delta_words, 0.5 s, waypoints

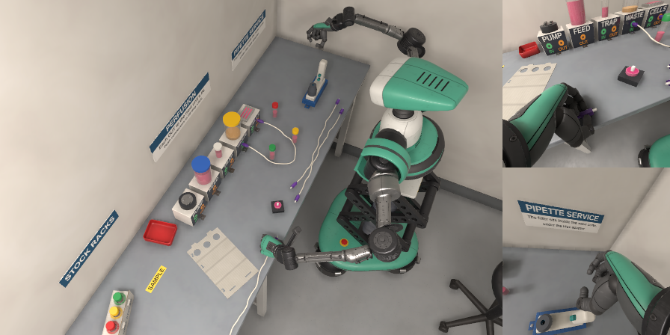R 254 1334 1564, -29 93 -23, -61 0 79, 16, tips 17 25 106, 17 69 108, 6 43 74, -10 40 66, -22 39 59. L 53 1594 694, 22 89 40, 89 -1 -46, 2, tips 18 -34 106, 19 -58 107, 6 -44 69, -10 -40 62, -21 -40 56. Base. Camera 1594, -2 83 55, 100 3 0

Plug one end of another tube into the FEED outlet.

R right 0 open 1t499500500i500500500m500500500r500500500l501501499 L left 5 up 40 away 7 tipnear 1 ccw 6 tipright 1 close 2t502485492i502514493m500500494r500499496l500499497 B500500500
